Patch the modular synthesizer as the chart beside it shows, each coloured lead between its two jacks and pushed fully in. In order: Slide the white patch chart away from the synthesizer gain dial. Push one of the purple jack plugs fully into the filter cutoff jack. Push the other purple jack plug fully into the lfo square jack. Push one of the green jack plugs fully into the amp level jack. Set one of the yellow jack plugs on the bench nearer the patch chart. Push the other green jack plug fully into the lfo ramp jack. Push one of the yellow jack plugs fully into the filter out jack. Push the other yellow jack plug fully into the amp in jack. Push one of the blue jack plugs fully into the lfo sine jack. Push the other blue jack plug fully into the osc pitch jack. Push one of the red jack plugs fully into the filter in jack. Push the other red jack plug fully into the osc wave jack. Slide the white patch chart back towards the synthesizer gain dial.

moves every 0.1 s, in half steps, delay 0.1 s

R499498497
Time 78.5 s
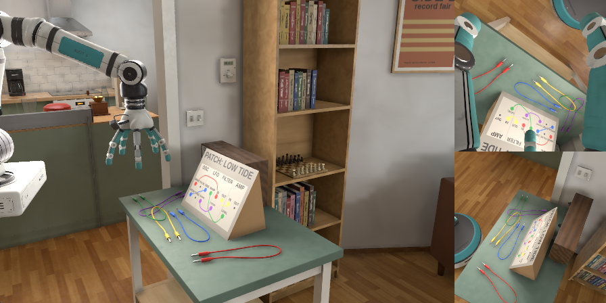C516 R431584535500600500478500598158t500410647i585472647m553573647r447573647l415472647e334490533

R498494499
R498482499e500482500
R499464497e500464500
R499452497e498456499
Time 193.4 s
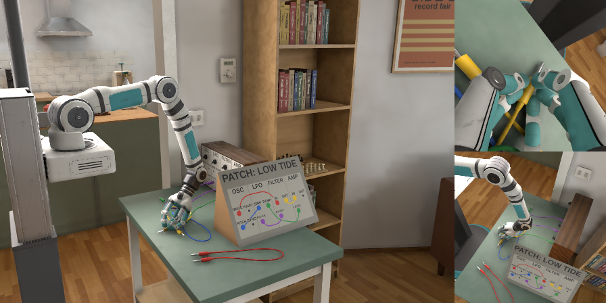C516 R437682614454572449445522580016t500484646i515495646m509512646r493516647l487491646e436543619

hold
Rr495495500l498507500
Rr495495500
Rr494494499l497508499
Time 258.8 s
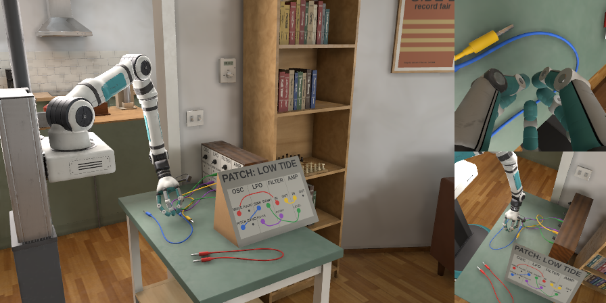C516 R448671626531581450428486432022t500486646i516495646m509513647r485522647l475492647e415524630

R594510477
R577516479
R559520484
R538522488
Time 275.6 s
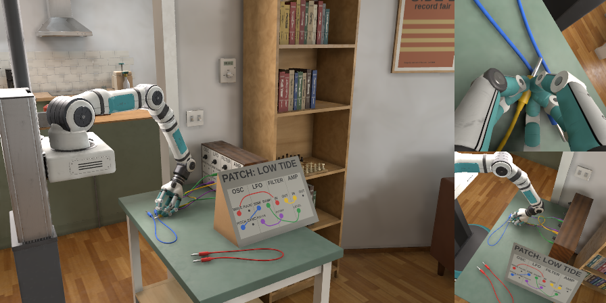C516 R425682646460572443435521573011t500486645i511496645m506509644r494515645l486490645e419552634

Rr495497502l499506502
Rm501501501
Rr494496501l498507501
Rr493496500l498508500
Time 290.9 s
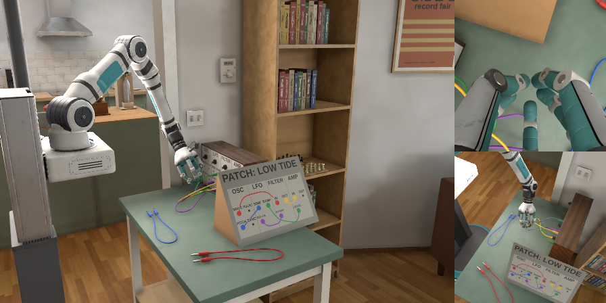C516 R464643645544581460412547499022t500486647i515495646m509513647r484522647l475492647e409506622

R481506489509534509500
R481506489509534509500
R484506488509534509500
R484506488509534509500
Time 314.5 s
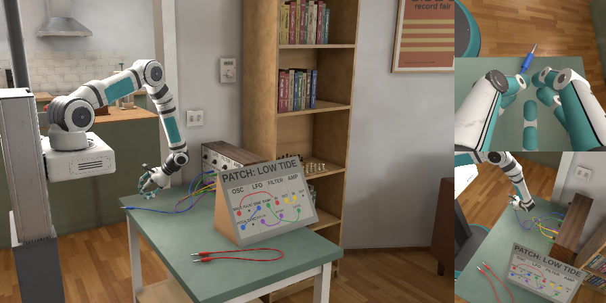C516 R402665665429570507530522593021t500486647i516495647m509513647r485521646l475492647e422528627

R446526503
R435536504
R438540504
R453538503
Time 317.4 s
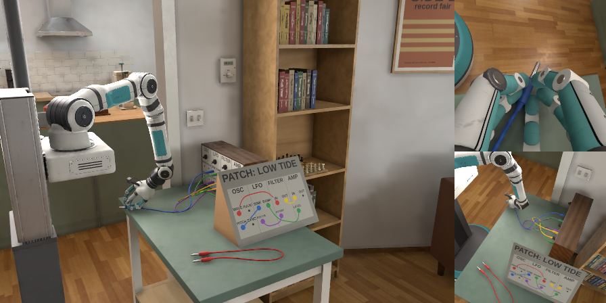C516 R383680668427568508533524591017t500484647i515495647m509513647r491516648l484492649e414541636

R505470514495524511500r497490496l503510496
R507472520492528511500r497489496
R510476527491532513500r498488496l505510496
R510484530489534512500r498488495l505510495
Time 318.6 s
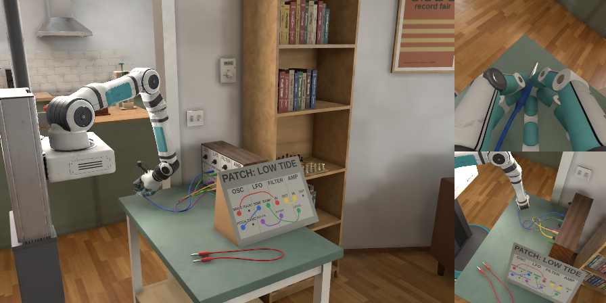C516 R393671689435562544575549543018t500484647i515495647m509513647r490516648l483493647e417536633

R528490536486534499500r500484493l509514493
R531490535486534499500r500483493
R531488535484534498500
R534488535484532498500r499482493l509515493
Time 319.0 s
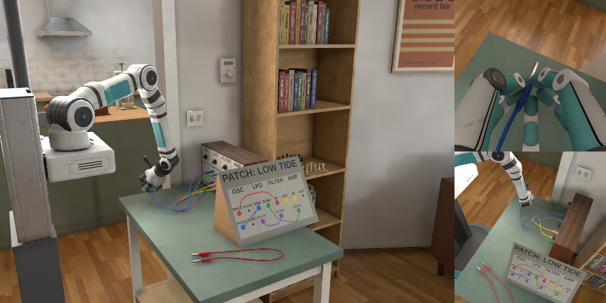C516 R399669698447567551583553516017t500484647i515495647m509513647r490516647l483493647e414532633

R534488535484532498500r499482492l510515493
R535488533485534497500
R538490530485534497500r499481492l510516493
R540492530486534495500l510516492
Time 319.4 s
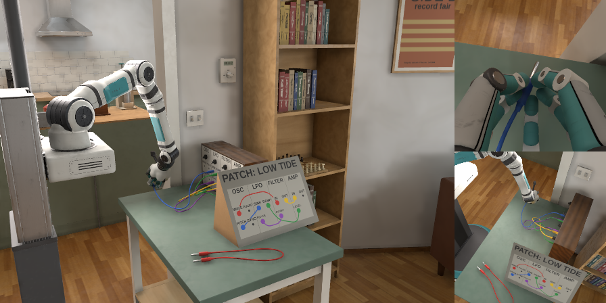C516 R407667706461574554584553488017t500484647i515495647m509513647r491515647l484493647e412528634

R545492530488534493500r498481492l510517492
R548492530489536495500r498480491
R548494530490536493500l510517491
R549494528490534490500l510518491
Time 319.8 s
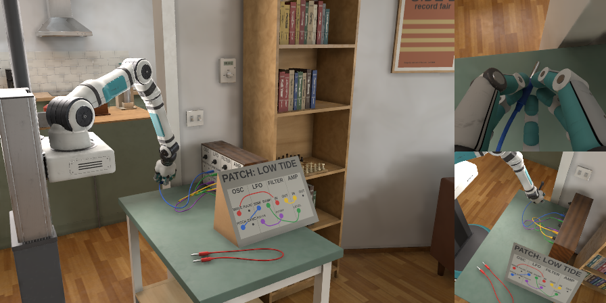C516 R418666713478581555579548462017t500484647i515495647m509513647r491515647l484493647e409527634

R550494527491534491500
R549494528493536490500r498479491
R547496527494536488500r498479490l510519491
R544496527498536486500
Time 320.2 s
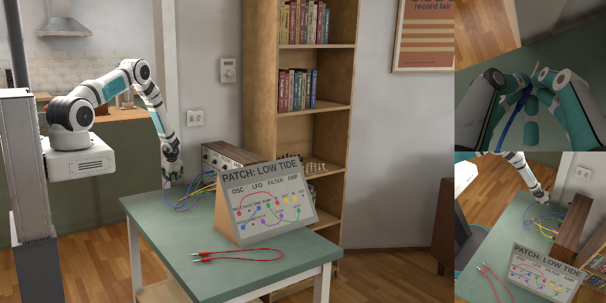C516 R429666720497585552569540439017t500484647i515495647m509513647r491515647l484493647e407528636

R544498527499534484500r497478490l510519490
R540498527499534484500r497478490l510520490
R538500526501534486500
R534502525502534484500
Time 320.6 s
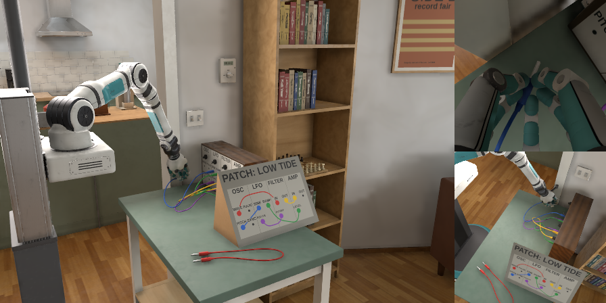C516 R440666726519585549554532422017t500484647i515495647m509513647r491515647l484493647e404531638

R529506524504532481500r497477490l510521490
R528508523505532479500r497477489
R525510523507530480500r496477489
R519510519507526480500r496476489l511522489
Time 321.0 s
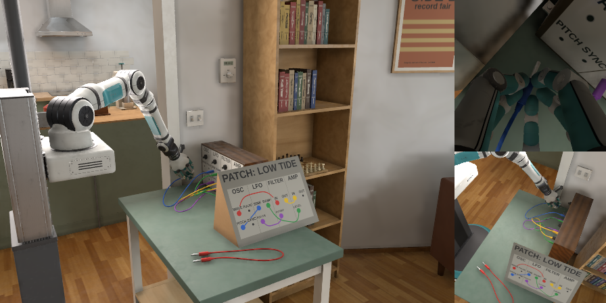C516 R448667732541580543537529411017t500484647i515495647m509513647r491515647l484493647e400539642

R512510514509520481500
R509508509508514486500
R506506505505510489500r496475489
R502502501503506492500l511523489
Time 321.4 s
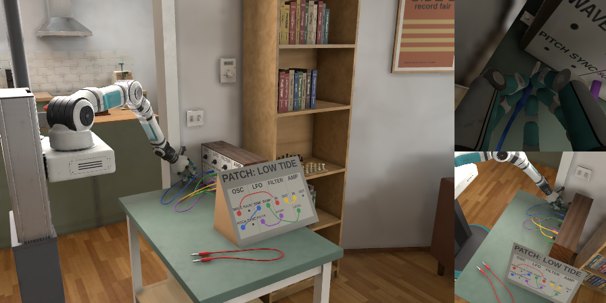C516 R452670736557572539526530408017t500484647i515495647m509513647r491515647l484493647e397549645

Rr496475488
R500498497l511523488
Rr496474488l511524488
hold
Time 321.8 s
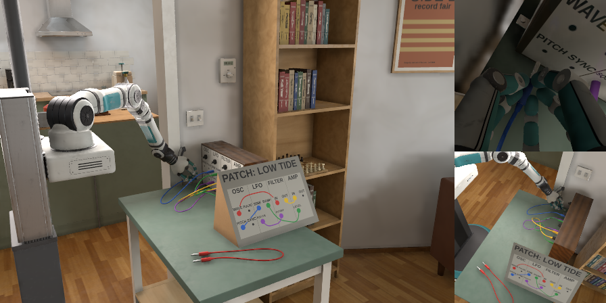C516 R452670736561569539524530408017t500484647i515495647m509513647r491515647l484493647e396552645

hold
R508494499500498500500r496473487l511524487
R516494502500496500500l512525487
R519494504r495473487
R514496505
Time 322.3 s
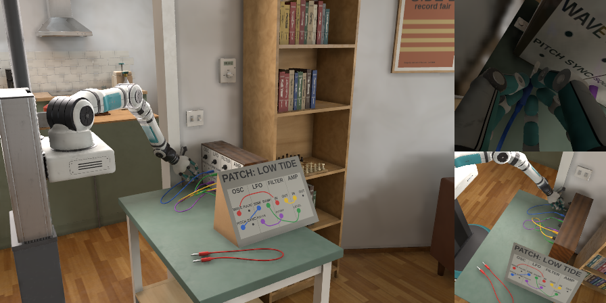C516 R455670737560570540526530408017t500484647i515495647m509513647r491515647l484493647e397552645

R511496505r495472487
R509496504r495472486l512526487
R509498501
R509496501r495471486
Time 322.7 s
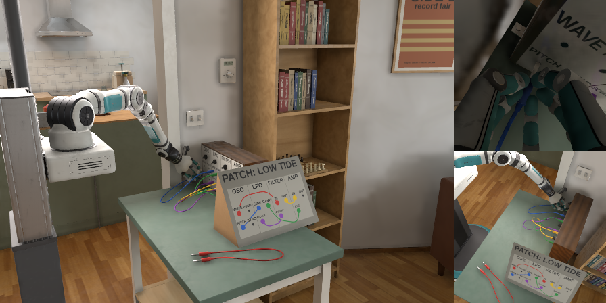C516 R457670739560570540526530408017t500484647i515495647m509513647r491515647l484493647e398554644

R506496499l512526486
hold
R500496497l513527486
Rr495470485
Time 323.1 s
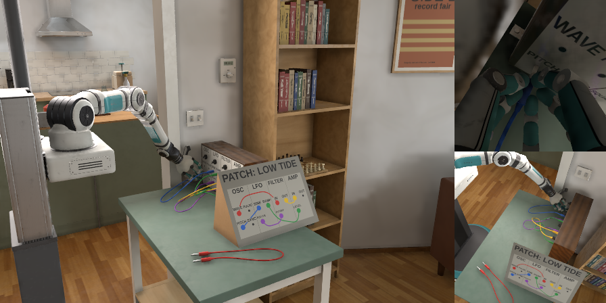C516 R458670739560570540526530408017t500484647i515495647m509513647r491515647l484493647e399555644

Rl513527485
hold
Rl513528485
R501496498502500497500
R506496499507500488500r495469485
R507496500511500481500r495469484l514528484
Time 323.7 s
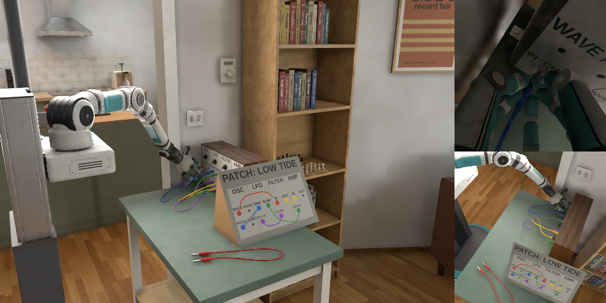C516 R458669739561569540526531408017t500484647i515495647m509513647r491515647l484494647e399555644

R509496501513500479500l514528484
R512496504510500483500r496468483
R512496507
R514492508r496468483l516528483
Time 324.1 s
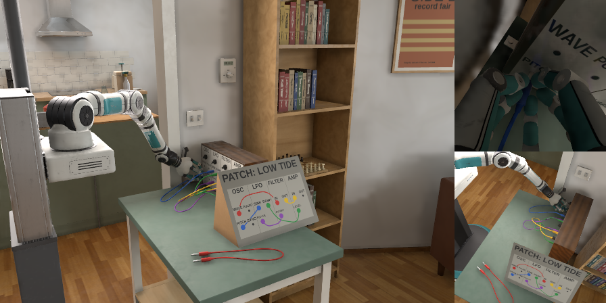C516 R460669740569557545530533411017t500484647i515495647m509513647r490515647l483494647e397559645

R519492509
R521494508r497467482
R523494509r498466482l518528482
R518496509r498466481
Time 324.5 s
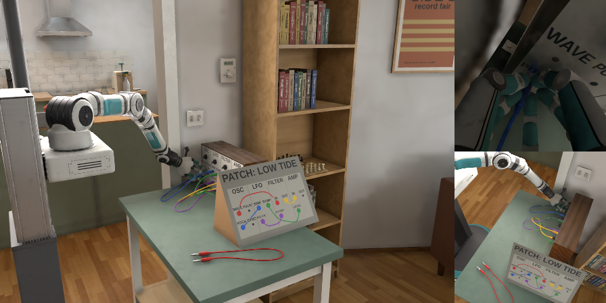C516 R462669741569557545531533411018t500484647i515495647m509513647r489515648l482495648e398561644

R515496506l519528482
R515494506r499465481l519528482
Ri502500501r499465480l520528481
R515496503502500497500i503499501
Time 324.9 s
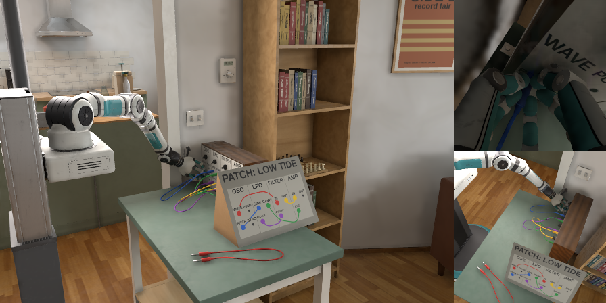C516 R463669742569557545531533411018t500484647i513496646m509513647r489515647l482495647e398562644

Rr500464480
Rr500464479l521528480
Ri504499501
R510496503l522528480
R500498497r501463479l522528479
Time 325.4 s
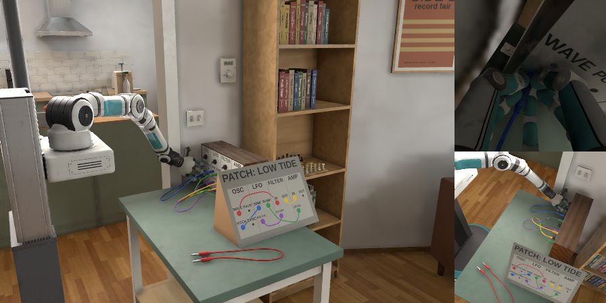C516 R463669742569557545531533411018t500484647i514495646m509513647r489515647l482494647e398562644

R495500494i504499502r501463478
R493502492l522528479
R493500492r500464478l522529478
Ri501500501l521530478
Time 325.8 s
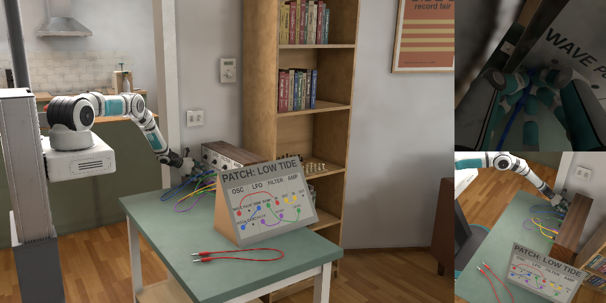C516 R462670741569556545531534411016t500484647i517494647m509513647r491513647l485493647e398561644

hold
Ri500501500l520531478
Ri499501500r498465478
R494496495t500502500i497501498r496502499l497502499
Ri498500499r496505500l494498500
hold
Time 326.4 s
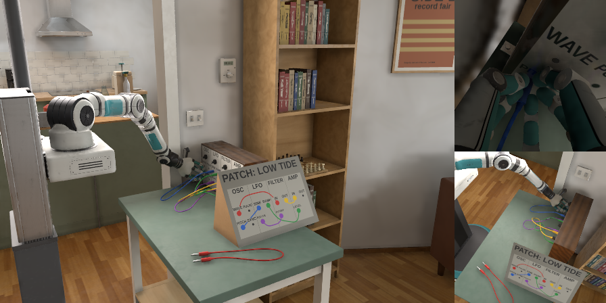C516 R462670741570556545531534411016t500484647i517495647m509513647r492514647l485493647e398562644

Rr495504500l494498500
Rr494503499l494499499
Rr494503499l495499500
Rr494504500l498500501
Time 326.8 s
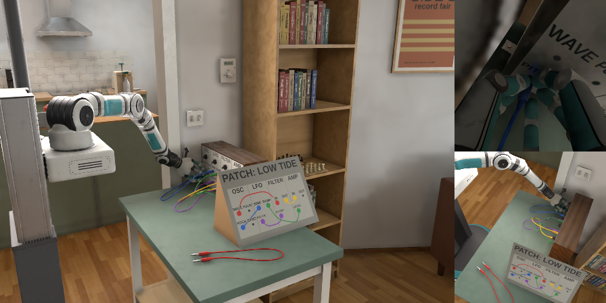C516 R461670741570556545531534411020t500486647i515495646m509513647r486520646l478490646e397561644

Rr497503501l500500501
Rr500501501
Rr502499501l500501500
Rl499502500
hold
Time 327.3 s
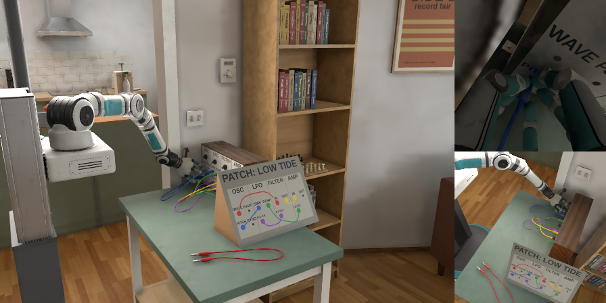C516 R461670741569556545531534411022t500486647i515495646m509513647r484522647l476491647e397561644

Rl499501500
R491490491498496503500
R479478485491490509500
R467462474486484512500
R461454462484480515500
